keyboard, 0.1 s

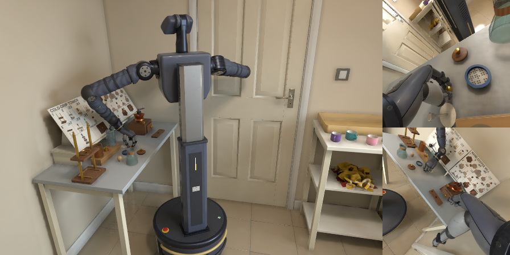R -40 493 1904, 0 100 0, -99 0 -11, 96, tips 15 -12 123, 21 106 124, 4 106 125, -13 107 122, -28 104 102. L -440 765 1641, -1 100 0, -100 -1 -2, 10, tips 14 -34 124, 24 -59 126, 6 -58 125, -10 -40 63, -21 -39 56. Base. Camera 1541, -1 36 93, 100 3 0

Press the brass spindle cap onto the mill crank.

L> r5 x10 ring 0 0 -2
